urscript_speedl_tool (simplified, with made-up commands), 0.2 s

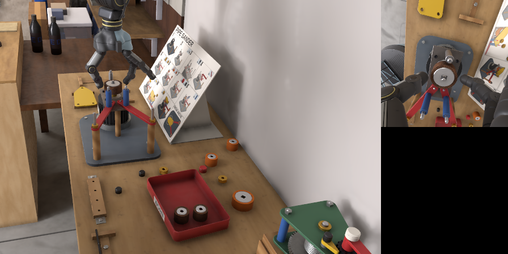R -209 565 1223, 0 100 -1, 88 0 47, 66, tips 0 -46 173, 30 125 157, 0 43 174, -30 124 157. Camera 1572, 4 51 86, 100 -7 0

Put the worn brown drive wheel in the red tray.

speedl(in_tool([-0.002, -0.003, 0.058, 0.00, 0.00, 0.00]), a=5)
rq_move(159)
set_thumb([0.000, 0.012, -0.023])
set_index([0.000, 0.000, 0.000])
set_middle([0.000, -0.016, -0.025])
set_ring([0.000, 0.000, 0.000])
